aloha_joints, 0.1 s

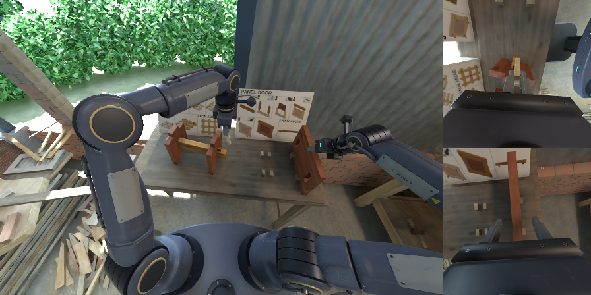R joints 108 32 104 114 117 -52 22, 419 -422 224, 49 -6 -87, -13 -99 0, 65. L joints -27 40 14 71 -24 82 125, 480 -32 284, 2 -4 -100, -99 16 -2, 11. Torso joints 561. Base. Camera 48 -4 719, 62 -1 -78, -2 -100 0
[-0.477, 0.699, 0.243, 1.234, -0.411, 1.425, 2.188, 0.10, 1.886, 0.566, 1.815, 1.982, 2.036, -0.906, 0.387, 0.59, 0.561, 0.000, 0.000, 0.000]

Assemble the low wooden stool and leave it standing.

[-0.553, 0.763, 0.204, 1.213, -0.521, 1.471, 2.167, 0.00, 1.884, 0.566, 1.812, 1.981, 2.036, -0.907, 0.388, 0.59, 0.561, 0.000, 0.000, 0.000]
